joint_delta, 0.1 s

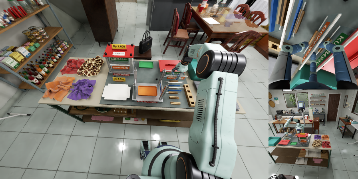R joints 13 49 63 3 60 -14, 608 -143 892, -1 1 -100, 100 0 -1, 31, tips 0 -24 147, 20 12 146, -20 12 146. Torso joints 270. Base. Camera 43 213 1507, 55 3 -84, 5 -100 0

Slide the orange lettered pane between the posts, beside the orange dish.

R500500500500500500492t500505500i497498500m504498500 B500500500
